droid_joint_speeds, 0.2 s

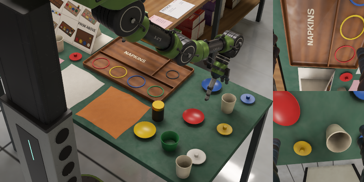R joints 10 40 37 -7 -116 -11, 600 -325 920, 0 0 -100, 100 0 0, 126, tips 0 -75 146, 12 74 147, -12 74 147. L joints -2 56 13 1 -109 2, 653 201 964, 0 0 -100, -100 0 0, 126, tips 0 75 145, 12 -74 147, -12 -74 147. Torso joints 783. Base. Camera -681 -939 2168, 56 48 -67, 64 -77 -1

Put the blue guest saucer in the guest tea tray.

[0.00, 0.00, 0.00, 0.00, 0.00, 0.00, 0.00, 0.000, 0.000, 0.000, 0.000, 0.000, 0.000, 0.000, 0.000, 0.000, 0.00, -0.01, 0.03, 0.00, -0.02, 0.00, 0.00, 0.000, 0.000, 0.000, 0.000, 0.000, 0.000, 0.000, 0.000, 0.000, 0.000, 0.071, -0.079, 0.14]
